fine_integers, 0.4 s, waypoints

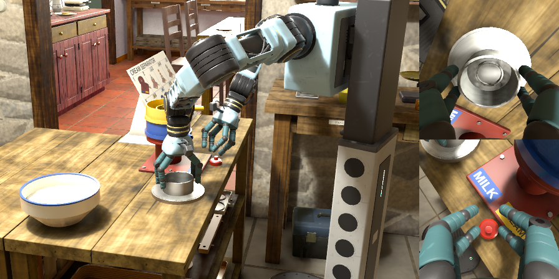R 343 120 60, 13 53 -84, 97 -24 1, 28, tips 18 -23 131, 19 22 131, -19 22 131, -19 -22 131. L 304 356 43, -1 0 -100, 55 83 -1, 86, tips 19 50 131, 19 -52 131, -19 -52 132, -19 51 131. Base. Camera -511 1436 631, 52 -79 -33, -83 -56 2
34287,12027,6029,-21376,-16825,-6371,2840,1847,-2258,13124,1857,2202,13107,-1857,2212,13078,-1857,-2185,13080,30449,35578,4297,-9023,-30052,82,8580,1900,5009,13123,1857,-5191,13134,-1857,-5224,13151,-1857,5125,13146,0,0,0

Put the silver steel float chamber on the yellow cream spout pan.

34285,12053,6117,-21376,-16824,-6370,2921,1863,-2285,13116,1857,2197,13113,-1857,2205,13083,-1857,-2176,13084,30449,35578,4097,-8958,-30103,7,8083,1902,4855,13125,1857,-5009,13137,-1857,-5019,13155,-1857,4308,13141,-4,-12,-3
